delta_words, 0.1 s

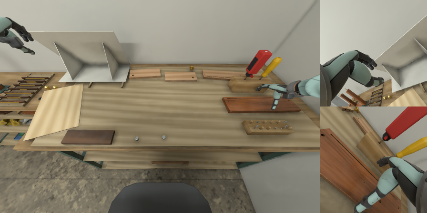R 526 420 375, 0 100 0, -2 0 100, 81, tips 13 -25 95, 18 103 95, 3 104 97. L -431 162 385, -17 85 50, 27 52 -81, 34, tips 13 -16 105, 18 -62 105, 4 -63 105. Base. Head 0 42. Camera 478, 0 79 62, 100 0 0

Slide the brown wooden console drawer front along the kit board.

R right 3 down 26 near 1t500500499i500500500m500500500 L right 0 open 1t500500500i500500500m500500500 B500500500
